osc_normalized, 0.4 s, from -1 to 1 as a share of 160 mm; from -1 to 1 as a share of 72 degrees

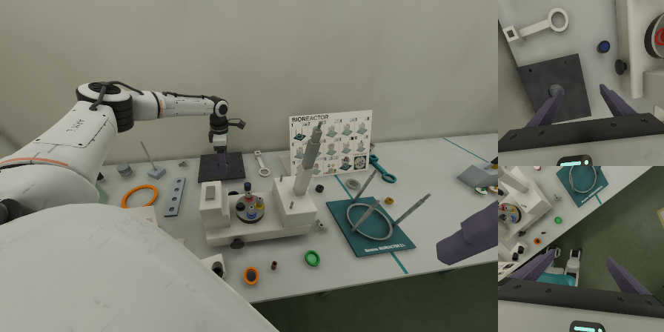R 336 -162 1161, 0 0 -100, 0 -100 0, 128. L 523 466 871, -1 0 -100, -76 -64 1, 93. Base. Head 36 42. Camera 138 49 1360, 60 44 -67, 59 -81 0

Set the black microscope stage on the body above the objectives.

[0.000, 0.000, 0.000, 0.000, 0.000, 0.000, -1.00, 0.041, 0.139, -0.239, 0.000, -0.001, 0.043, -0.45, 0.000, 0.000, 0.000, 0.000, 0.000]
